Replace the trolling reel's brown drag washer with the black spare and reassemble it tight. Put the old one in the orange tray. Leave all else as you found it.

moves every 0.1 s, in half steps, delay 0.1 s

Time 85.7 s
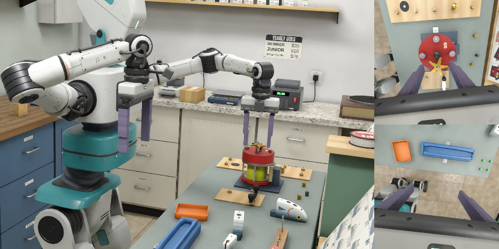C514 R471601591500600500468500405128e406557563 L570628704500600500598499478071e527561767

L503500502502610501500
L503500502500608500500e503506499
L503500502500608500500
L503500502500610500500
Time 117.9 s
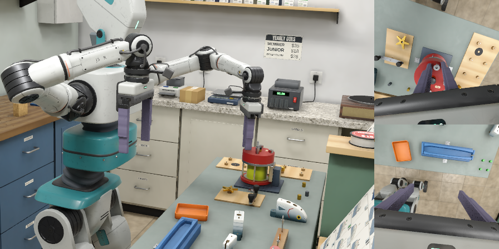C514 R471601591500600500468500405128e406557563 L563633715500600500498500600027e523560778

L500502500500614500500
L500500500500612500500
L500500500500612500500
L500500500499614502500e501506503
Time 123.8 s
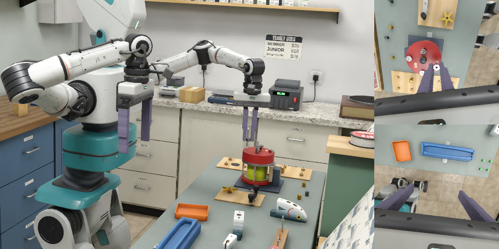C514 R471601591500600500468500405128e406557563 L564626717500600500400500506017e521554779

L531508561500576500500e493514529
L538514569500592500500
L542522574501602498500
L541528575501606498500
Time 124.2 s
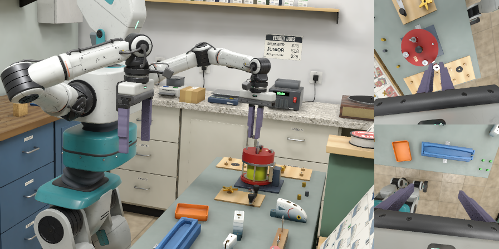C514 R471601591500600500468500405128e406557563 L570626728500600500413500550017e520558785

L540532577501606498500
L540536574500606500500
L540542570500608500500e501524510
L536548565501608498500e499520509
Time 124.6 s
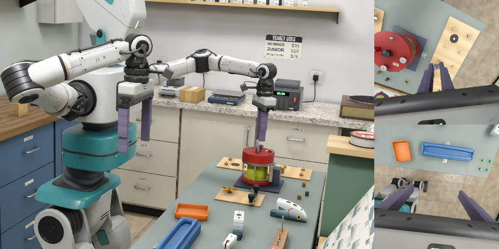C514 R471601591500600500468500405128e406557563 L579633745500600500475500597017e519565790

L534554561501606498500
L528558552501600498500
L523560542498590499500
L514558529500570500500
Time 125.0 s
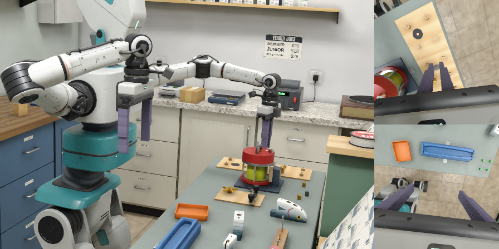C514 R471601591500600500468500405128e405557563 L587646760500600500561500579017e519571791

L511552517501548498500
L506540506501528498500
L502530501
L500524500
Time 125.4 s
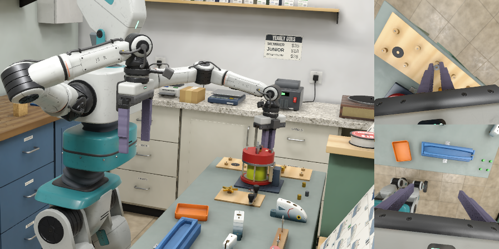C514 R471601591500600500468500405128e406557563 L590657765500600500587500550017e521577790

L500518500498500499510
L500510500
L500502500500500500500
hold
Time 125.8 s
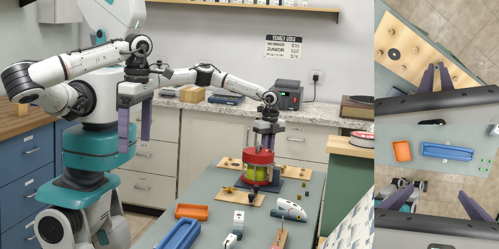C514 R471601591500600500468500405128e406557563 L590661765500600500587500549017e521578790

hold
hold
hold
hold
L500488500
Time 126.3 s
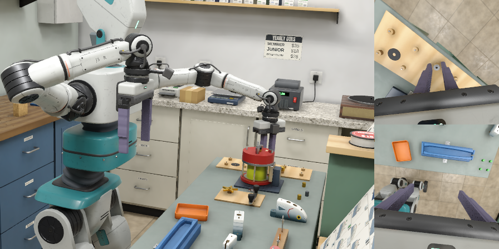C514 R471601591500600500468500405128e406557563 L590661765500600500587500549027e521578790

L500472500
L499458497500506500500
L497450493500518500500
L495446482500544500500
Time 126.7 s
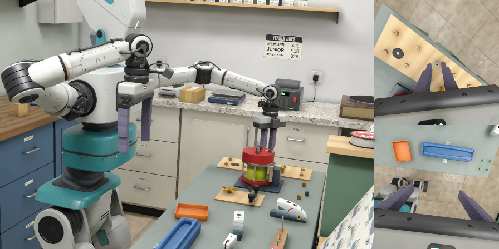C514 R471601591500600500468500405128e406557563 L590656765500600500588500547027e520576791

L490446472500572500500
L485446457500592500500e503474492
L483446446502602501500e506472484
L482450437502608501500e508480481
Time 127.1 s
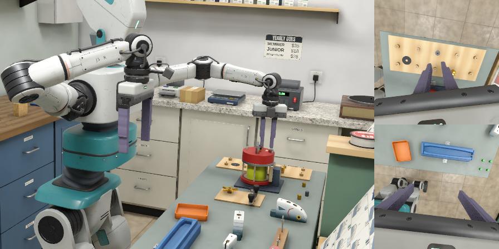C514 R471601591500600500468500405128e406557563 L587642757501600500599499489027e520572791

L480456436499610502500e508484481
L479462433499608502500e511484476
L479464431500608500500e509482475
L477468430502608501500
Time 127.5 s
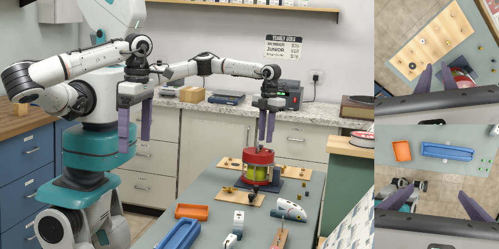C514 R471601591500600500468500405128e406557563 L583633742500600500558500419027e521567787

L477472430502604501500
L480480436499592502500
L483488446499576502500
L485498457500552500500
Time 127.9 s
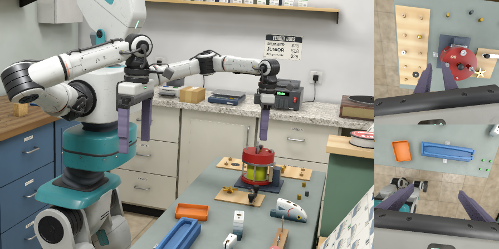C514 R471601591500600500468500405128e406557563 L578627728500600500488500401027e524565780

L489508466500528500500
L495520482
L499528494500502500500
L500528500
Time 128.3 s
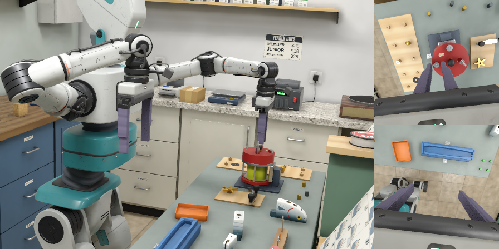C514 R471601591500600500468500405128e406557563 L576630722500600500469500405027e525566777

L499524502500500500482
L500514500
hold
hold
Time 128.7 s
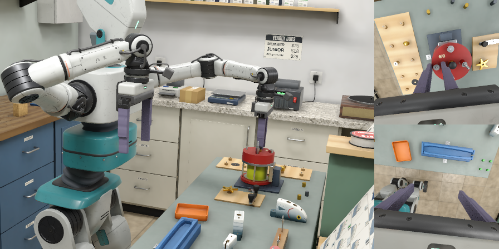C514 R471601591500600500468500405128e406557563 L576634722500600501468501405027e526568777

hold
hold
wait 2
L500500500498452499500
L500500500498404499500e497488501
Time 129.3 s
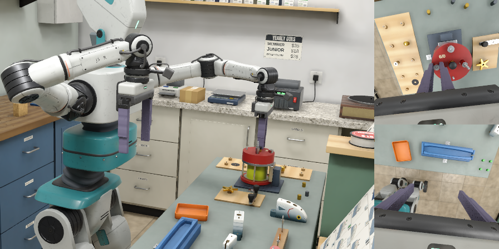C514 R471601591500600500468500405128e406557563 L576634722500600501473501404017e526568777

L500500500499388502500
L500500500499386502500
L500500500500386500500
L500500500500386500500
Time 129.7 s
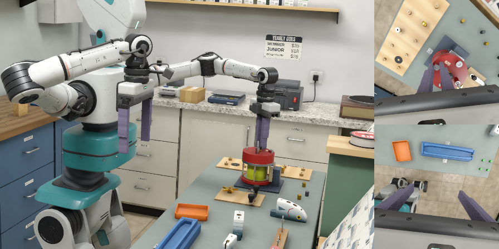C514 R471601591500600500468500405128e406557563 L576634722500600500555500417017e525566777

L500500500500386500500
L500500500500388500500e499488497
L500500500500388500500
L500500500500386500500
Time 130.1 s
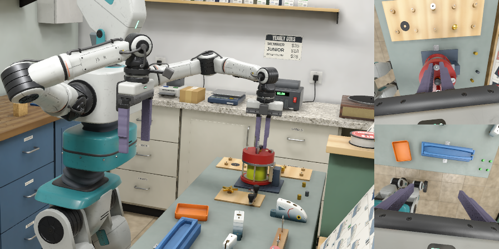C514 R471601591500600500468500405128e406557563 L576634722500600500597500478017e525565777

L500500500500386500500
L500500500500386500500e498486496
L500500500500388500500
L500500500500388500500
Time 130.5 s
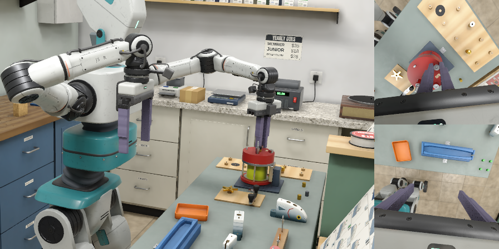C514 R471601591500600500468500405128e406557563 L576634722500600500573500569017e525562776

L500500500500386500500
L500500500500386500500
L500500500500386500500e499488494
L500500500500386500500
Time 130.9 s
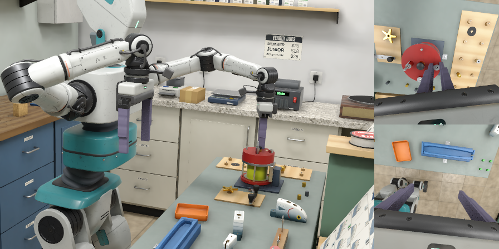C514 R471601591500600500468500405128e406557563 L576634722500600500494500600017e524561776

L500500500500388500500
L500500500500388500500
L500500500500386500500e497482491
L500500500500386500500
